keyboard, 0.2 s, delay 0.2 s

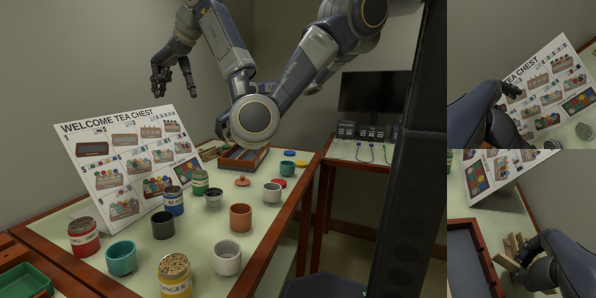R 0 272 1034, -4 100 1, -96 -4 -26, 1, tips 15 39 124, 24 55 125, 6 55 125, -10 43 56, -22 42 51. L -130 45 652, 0 100 0, 87 0 -50, 96, tips 15 12 123, 23 -106 124, 6 -106 125, -10 -40 66, -21 -39 60. Base. Camera 368, -1 30 95, 100 3 0

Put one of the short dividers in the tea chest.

R> d15 f1 s14 q8 j1 x1
